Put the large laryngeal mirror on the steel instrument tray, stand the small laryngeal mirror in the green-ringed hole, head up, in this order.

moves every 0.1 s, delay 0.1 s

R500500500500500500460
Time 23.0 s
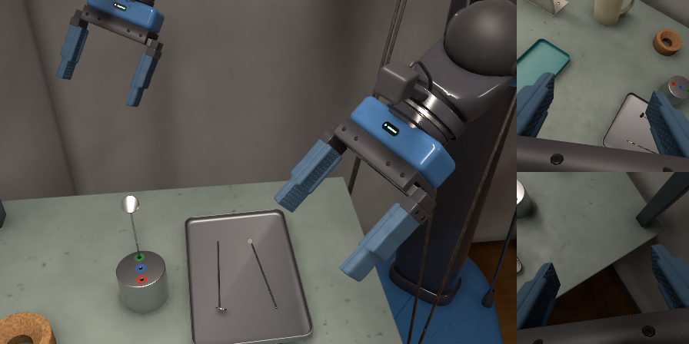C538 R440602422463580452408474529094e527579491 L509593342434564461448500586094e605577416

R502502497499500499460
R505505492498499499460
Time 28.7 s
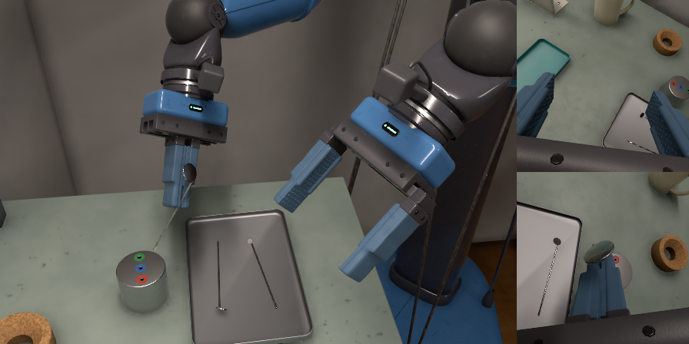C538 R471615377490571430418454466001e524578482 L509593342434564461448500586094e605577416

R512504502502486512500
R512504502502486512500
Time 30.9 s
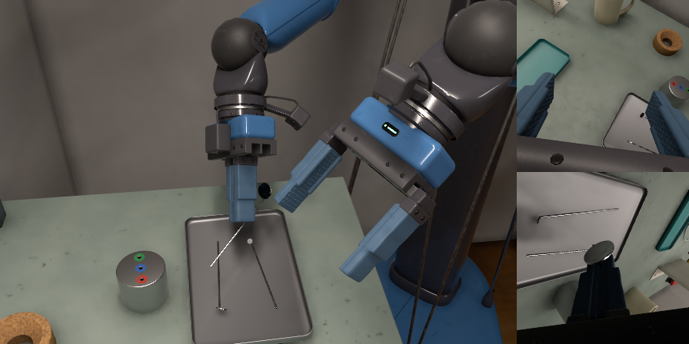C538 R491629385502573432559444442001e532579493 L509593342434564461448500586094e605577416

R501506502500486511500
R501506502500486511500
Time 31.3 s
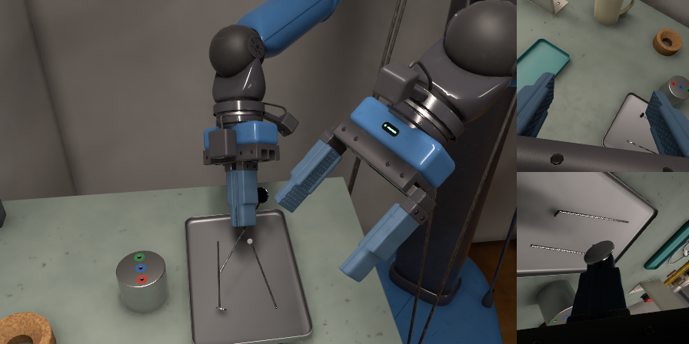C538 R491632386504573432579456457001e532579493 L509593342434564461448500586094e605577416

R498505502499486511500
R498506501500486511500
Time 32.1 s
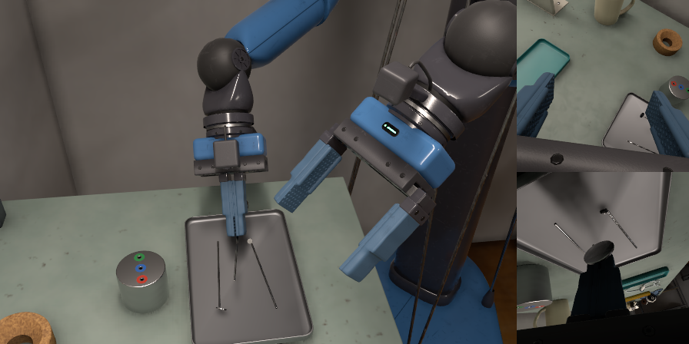C538 R489637386508573433599489499001e530579490 L509593342434564461448500586094e605577416

R497508499500490508500
R498508499500493506500
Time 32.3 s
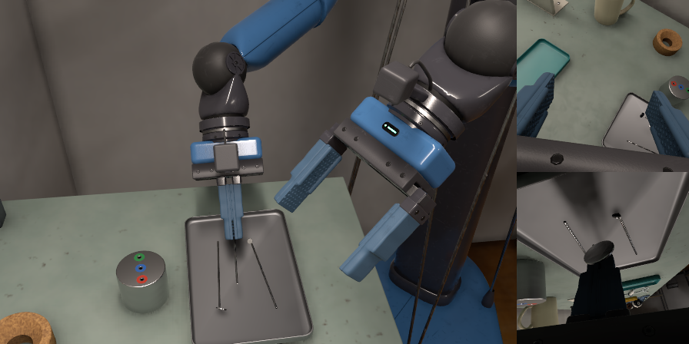C538 R488639386509574433600496508001e529579489 L509593342434564461448500586094e605577416

R499505500
hold
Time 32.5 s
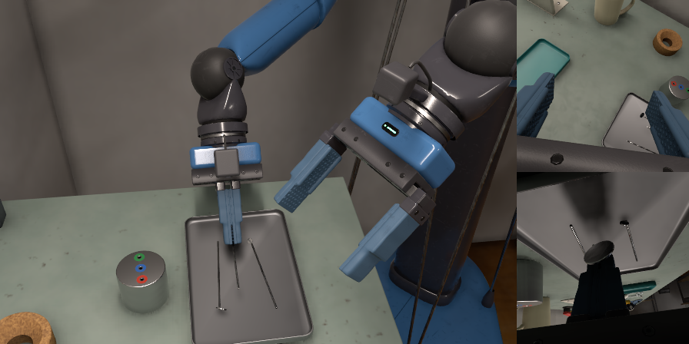C538 R487640386509574433599500513001e528578488 L509593342434564461448500586094e605577416

R500500501500500500500
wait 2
R500505500
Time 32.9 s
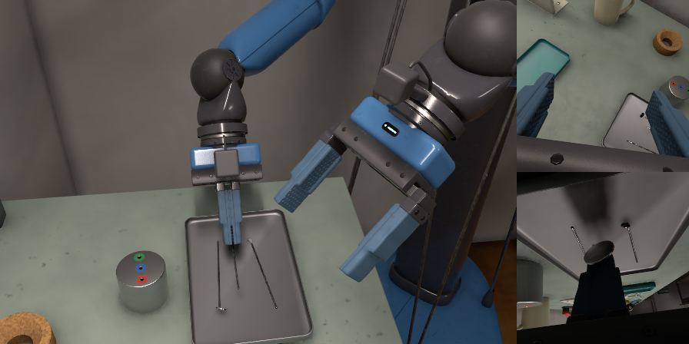C538 R487641386509574433599500513001e528578488 L509593342434564461448500586094e605577416

R501510499501500500500
R501510499
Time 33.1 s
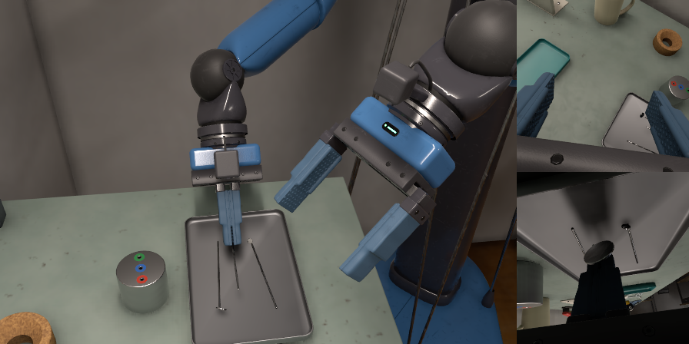C538 R487642386509574433599500513001e528578488 L509593342434564461448500586094e605577416

R500508500501500500513
R500504501
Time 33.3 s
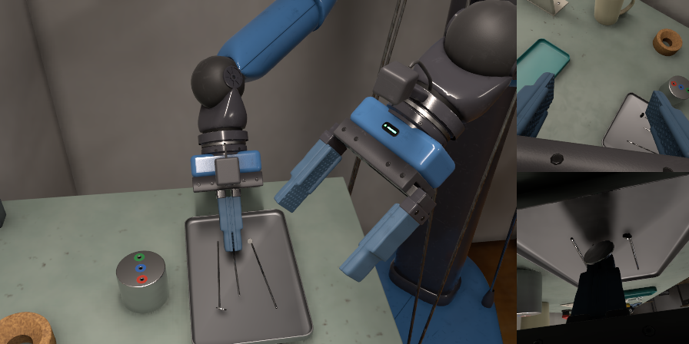C538 R488644386509574434599500513001e527578487 L509593342434564461448500586094e605577416

hold
hold
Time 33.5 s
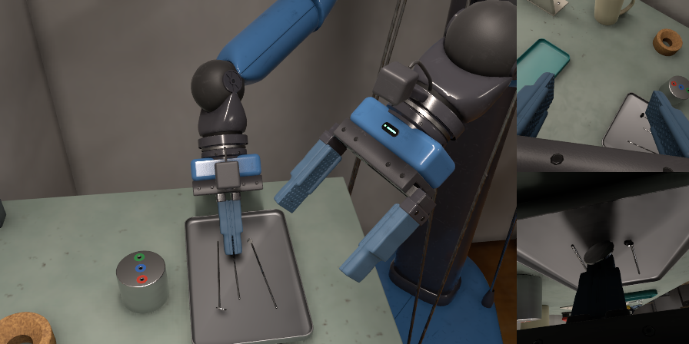C538 R487645386509575434599500513001e527578487 L509593342434564461448500586094e605577416

hold
hold
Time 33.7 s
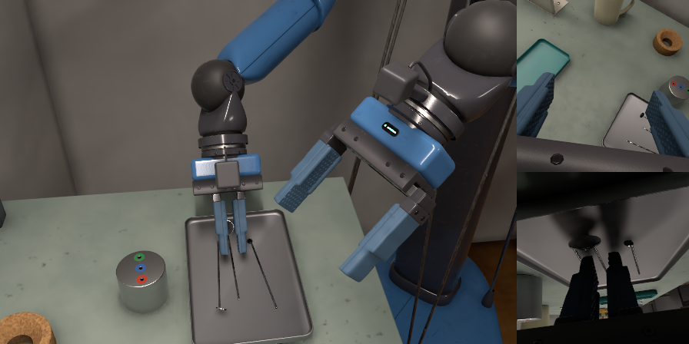C538 R487645386509575434599500513014e527578487 L509593342434564461448500586094e605577416

R500493500
R501487499500499500506
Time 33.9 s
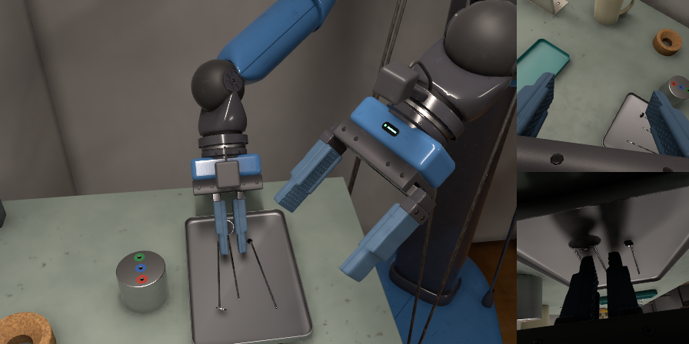C538 R487645386509575434599500513014e527578487 L509593342434564461448500586094e605577416

R504485498500498500500
R508485497501496500500
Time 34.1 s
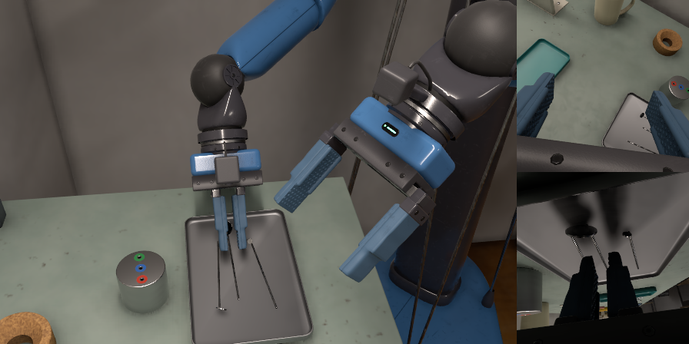C538 R488642386509575434599500514014e528578487 L509593342434564461448500586094e605577416

R516489494501493501500
R522495491501492501500
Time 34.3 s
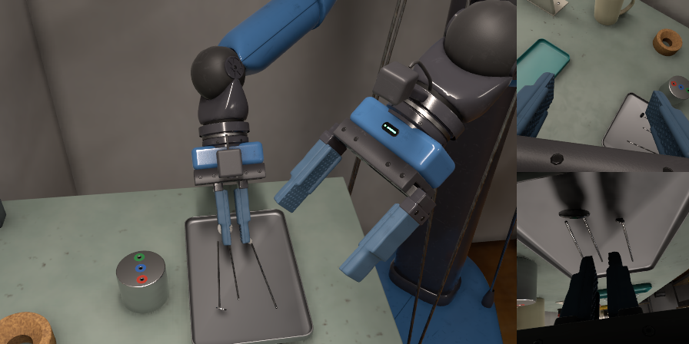C538 R489639385511575435599500516019e528578487 L509593342434564461448500586094e605577416

R518501493501493500500
R510505496501495500500
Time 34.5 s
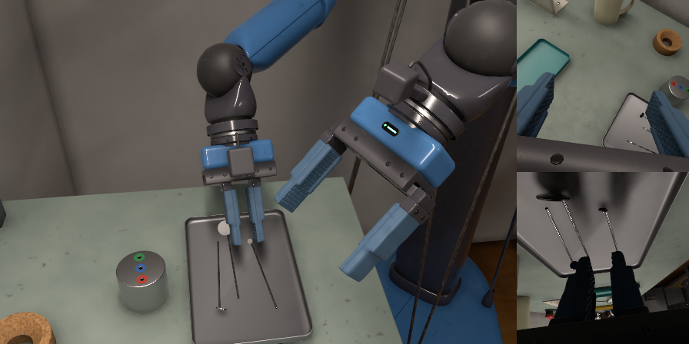C538 R494638383514576437597501523020e528578487 L509593342434564461448500586094e605577416

R504504498
hold
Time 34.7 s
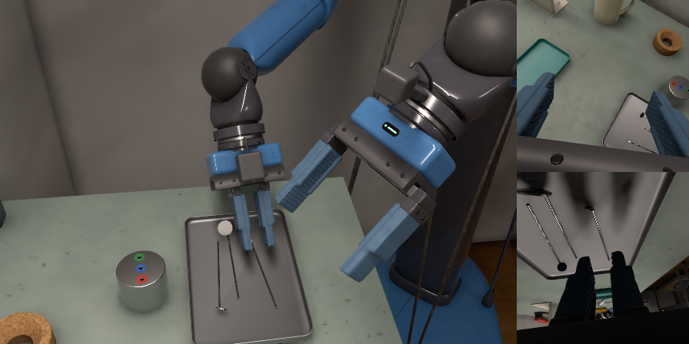C538 R497639382517577438596500526020e528578486 L509593342434564461448500586094e605577416

R500499500
hold
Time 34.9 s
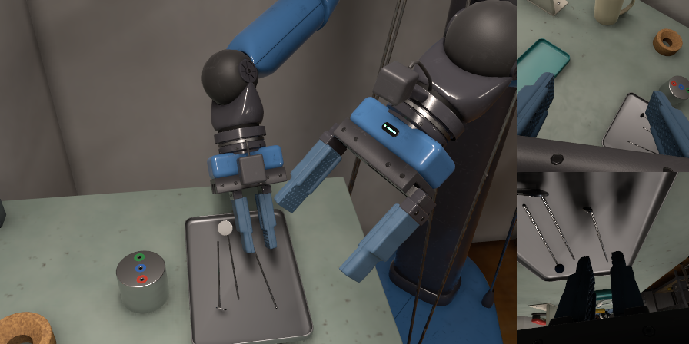C538 R497639382517577438596500527020e527578485 L509593342434564461448500586094e605577416

hold
hold
R500507500500500500495
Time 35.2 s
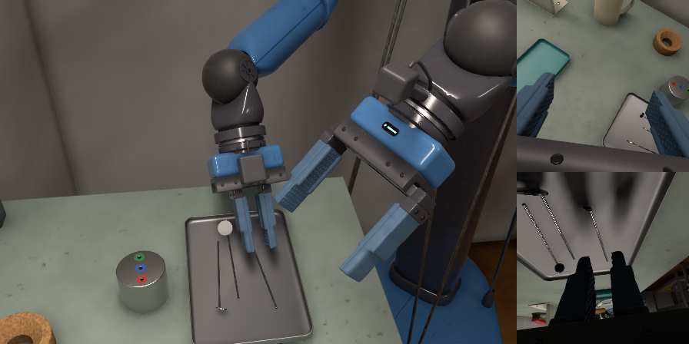C538 R497639382517577438596500527020e527578485 L509593342434564461448500586094e605577416

R500513501
R500512501
